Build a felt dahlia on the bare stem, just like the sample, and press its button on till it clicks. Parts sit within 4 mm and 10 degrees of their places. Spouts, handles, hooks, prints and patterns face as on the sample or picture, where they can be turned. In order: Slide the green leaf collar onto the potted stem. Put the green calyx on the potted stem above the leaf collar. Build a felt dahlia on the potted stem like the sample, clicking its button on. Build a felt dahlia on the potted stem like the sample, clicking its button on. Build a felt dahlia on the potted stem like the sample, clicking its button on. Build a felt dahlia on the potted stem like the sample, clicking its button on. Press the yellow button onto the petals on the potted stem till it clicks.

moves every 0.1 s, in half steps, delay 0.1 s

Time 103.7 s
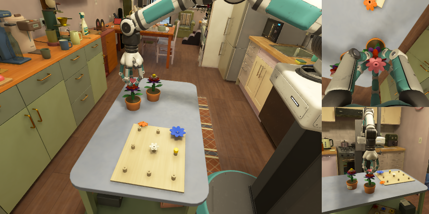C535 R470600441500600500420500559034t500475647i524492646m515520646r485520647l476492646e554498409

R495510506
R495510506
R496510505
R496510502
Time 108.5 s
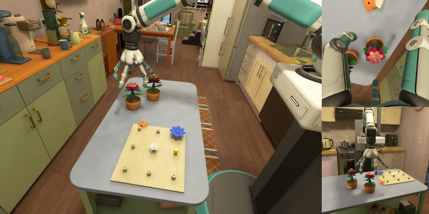C535 R470597440497600500420498560141t500423647i611464631m546564647r453564647l387463629e556495408

R510504472502504510500t500505500m494492500r506492500
R512504466501506511500t500505500m494491500r506492500
R515504463501506511500t500506500m493491500r507491500
R516502459501506511500t500507500m493490500r507491500
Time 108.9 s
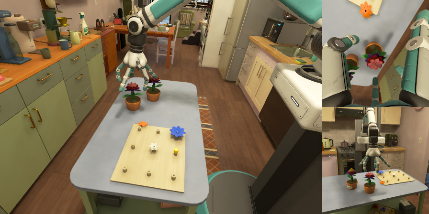C535 R474597432488599502423489563117t500431646i611464631m538552646r461553647l387463629e560483403

R518504456500506513500t500508500m493490500r507490500
R519504451500508513500t500508500m493490500r507490500
R520504447500508513500t500508500m493490500r507490500
R522504445500506510500t500508500m493490498r507490499
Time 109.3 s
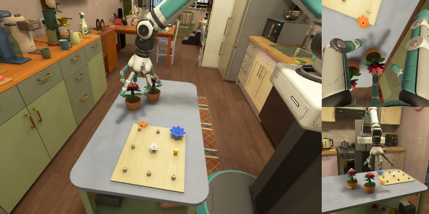C535 R477597422480598504428482567095t500439646i611464631m531542646r468543647l387463629e564476399

R523504444498506509500t500508500m493490494r507490495
R523504444498508506500t500509500m493491491r507491492
R523504441499508504500t500510500m494492489r506491490
R523502441497506503500t500511497m497496494r506492490
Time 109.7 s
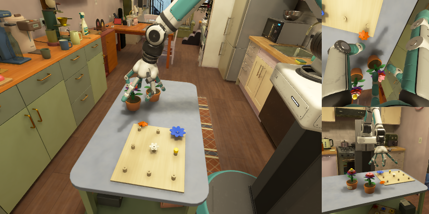C535 R483597407474596505433478571065t500451646i611464631m521529638r478530639l387463629e569468391

R523502441497506500500t500511493m498497495r503496494
R523504441497508497500t500511490m498497498r502497497
R523506441497508495500t500510489m498497498r501498499
R523510444497506495500t500504494
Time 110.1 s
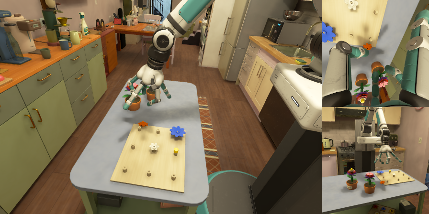C535 R489597394475597505437480575048t500466636i611464631m518525633r482525633l387463629e572464385

R522518445496506492500t500502496
R520528447496508489500t500502499
R519536448495508488500t500502500
R517540451496506486500t500501501i501500499m498498499r502498499l501500501
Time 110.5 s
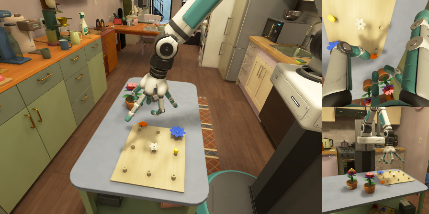C535 R494602381482598503440486579045t500469633i611464631m518524633r482524633l387463629e570466380

R515544453497506487500t500499500i502500498m499500500r501500500l500500499
R516546456497506487500t500500499m500499500r501500500
R515546463496506486500t500502498i501500499m499498499r501498499l501500500
R511546468496506489500t500502499i502499498m501501500r499501500l498499498
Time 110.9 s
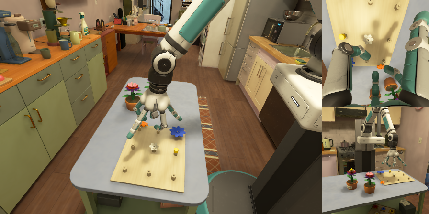C535 R497610372490600502443493582044t500469633i610465632m517523632r483523632l390464632e566470376

R510544472498506490500t500501500i504498496
R508538475498504490500i504498496
R505532481498502493500i502499498l496499496
R503524487498500496500
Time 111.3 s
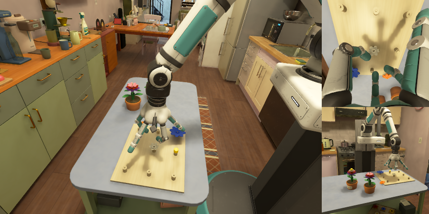C535 R500619365498600501446499584044t500470632i613463629m518524632r482524632l390464631e560478372

R502518494498500496500
Rl496499497
R499506502
Rl498499498
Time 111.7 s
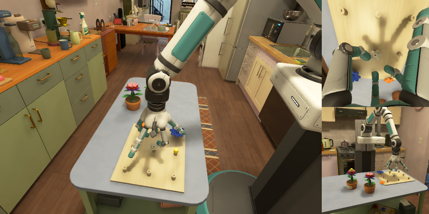C535 R501621364500600500446500584044t500470632i613463629m518524632r482524632l388464630e559479371

hold
hold
hold
R499502502
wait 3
R497506503
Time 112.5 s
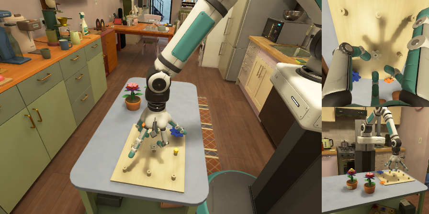C535 R501621364500600500446500584044t500470633i613463629m518524632r482524632l387463629e559479371

R497512503500502500500
R499522502
R499528502
R499532502
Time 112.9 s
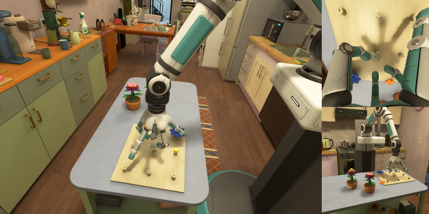C535 R501625364500600500446500584044t500470633i613463629m518524632r482524632l387463629e558481371

R497534503
R499536502
R499536502
R497534500
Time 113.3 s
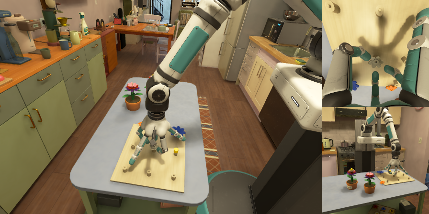C535 R501631364500600500446500584044t500470633i613463629m518524632r482524632l387463629e556485371

R499530502
R499522502
R497516503
hold
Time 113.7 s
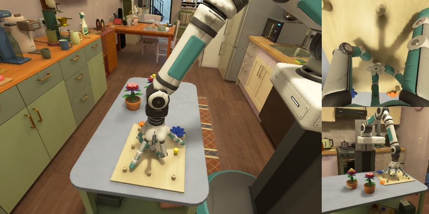C535 R501636364500600500446500584044t500470633i613463629m518524632r482524632l387463629e553490371

hold
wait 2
Rt500501500m498497500r502497500
R499504502t500505500m496495500r504495500
Rt500508500m494492500r506492500
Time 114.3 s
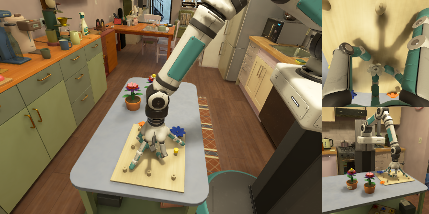C535 R501637364500600500446500584040t500471633i613463629m516522633r484522633l387463629e553490371

Rt500510500m496494500r504494500
Rt500505500m497496500r503496500
Rt500504500m498497500r502497500
Rt500500499m499499499r501499499
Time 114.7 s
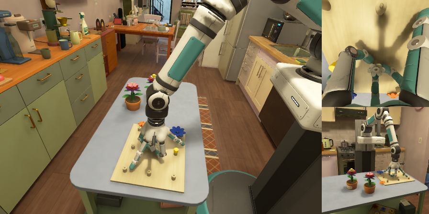C535 R501637364500600500446500584024t500480633i613463629m512516633r488516633l387463629e553490371

Rt500503498i498501502m498497498r502497498l502501502
Rt500502500i499500500m499499500r501499500l500501500
Rt500502499i499500500m499499499r501499499l501501500
Rt500503498i497501503m498497498r502497498l502501502
Rt500500501i502500499m500500501r500500501l499499499
Rt500501500i499500501m499499500r501499500l501500501
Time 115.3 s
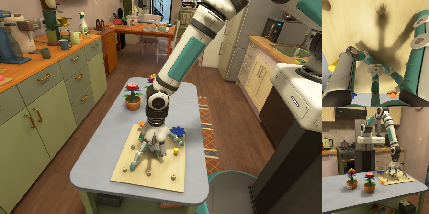C535 R501637364500600500446500584019t500483631i611464630m510514631r490514631l389464630e553490371

Rt500503499i497501503m498498499r502498499l505501504
Rt500499501i501500499m501501501r499501501l499500499
hold
hold
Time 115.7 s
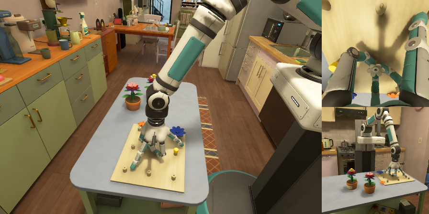C535 R501637364500600500446500584016t500484631i609465632m509513632r491513631l390464632e553490371

hold
Ri503499497
hold
hold
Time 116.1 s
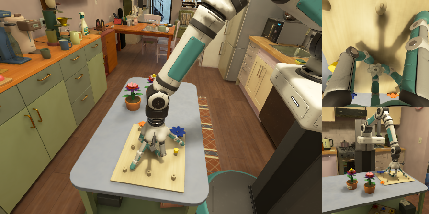C535 R501637364500600500446500584020t500482632i611464631m511515633r489514633l388464630e553490371

R499500502
hold
R497496503
R496492505
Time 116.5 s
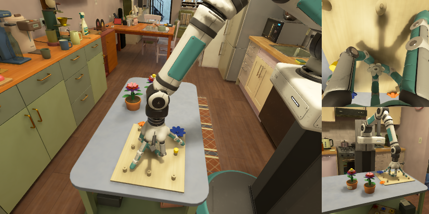C535 R501636364500600500446500584020t500482632i611464631m511515633r489514633l388464630e553489371

R495488506
R496488507
R495484509
R494482511
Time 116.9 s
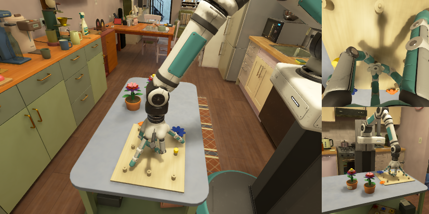C535 R501633365500600500446500584020t500482632i611464631m511515633r489514633l388464630e554487371

R493480512
R493478515500502500500
R492474516
R490474518
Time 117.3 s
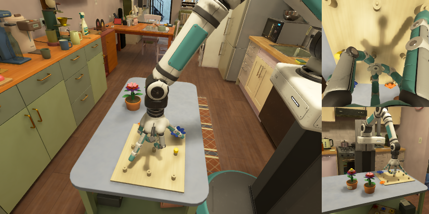C535 R500628367500600500447500585020t500482632i611464631m511515633r489514633l388464630e556484373

R492474519501502498500
R489472520
R491472521498502499500
R488472524
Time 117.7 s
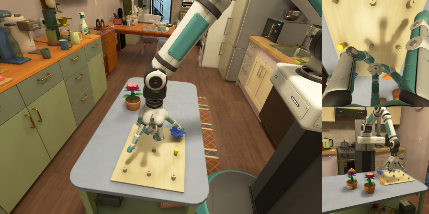C535 R498621371500600501448500585020t500482632i611464631m511515633r489514633l388464630e559479376

R487470525500502500500
R488470524
R487470525500502500500
R487472528500504500500
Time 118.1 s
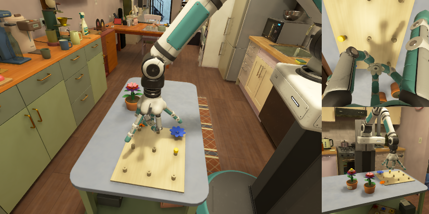C535 R496614376500600500449500586020t500482632i611464631m511515633r489514633l388464630e561477378

R486474530
R486474530500502500500
R486476530
R486478530501504498500
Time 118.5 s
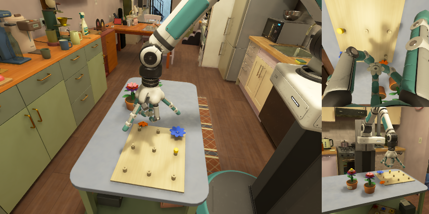C535 R494607382500600500451500587020t500482632i611464631m511515633r489514633l388464630e563474381

R485480531
R485482534500502500500
R485484534500502500500
R483486533500502500500
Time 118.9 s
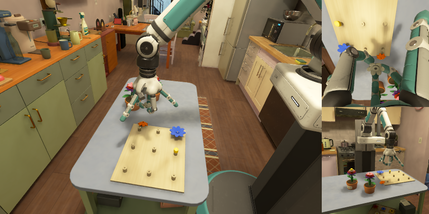C535 R491603388500600501452500588020t500482632i611464631m511515633r489514633l388464630e564473384

R483490533498502499500
R485494534498504499500
R485496534
R485498534500502500500
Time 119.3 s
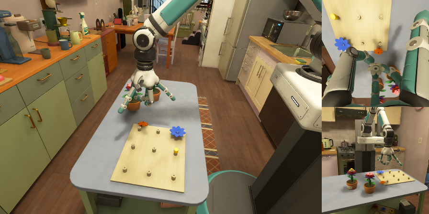C535 R488599396501600500455500589020t500482632i611464631m511515633r489514633l388464630e563474388

R484502536
R484504536500502500500
R484504536500504500500
R484502536
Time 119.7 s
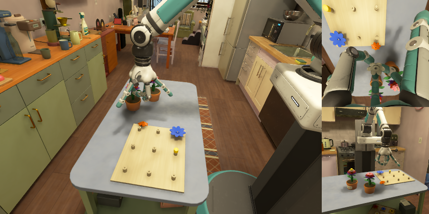C535 R486599402501600500456500590020t500482632i611464631m511515633r489514633l388464630e562476390

R484502536502502501500
R485504534500502500500
R483504533500502500500
R482504534500502500500
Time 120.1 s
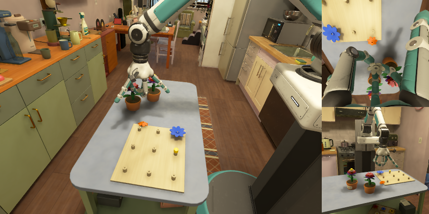C535 R483599410500600500458500591020t500482632i611464631m511515633r489514633l388464630e560479395

R485504534500502500500
R485502534500504500500
R485504534
R483504533500502500500
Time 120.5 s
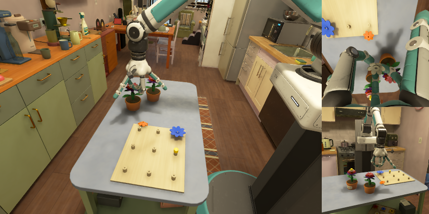C535 R480599417500600500459500591020t500482632i611464631m511515633r489514633l388464630e559482397

R483504533500502500500
R485504531500502500500
R486504530500502500500
R484502529500504500500
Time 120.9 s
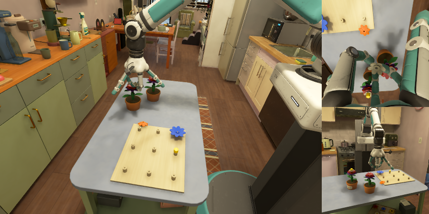C535 R477599423500600500461500592020t500482632i611464631m511515633r489514633l388464630e558485400

R486504530
R487504528500502500500
R486502527500502500500
R487504525
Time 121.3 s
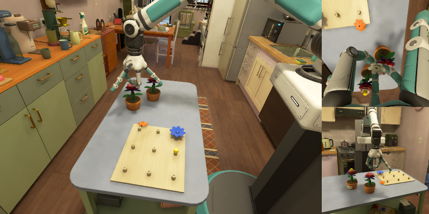C535 R475599429500600500463500593020t500482632i611464631m511515633r489514633l388464630e557489403

R487504525500502500500
R488504524
R489504522500502500500
R488504521500502500500
